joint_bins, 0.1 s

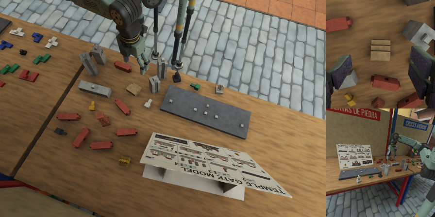R joints 43 107 -67 113 -64 103 -96, 607 121 170, -1 0 -100, 14 99 0, 79. Torso joints 563. Base. Camera 959 376 761, -35 -11 -93, -41 91 5

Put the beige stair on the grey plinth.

128 121 117 129 118 120 126 168 129 128 128 128
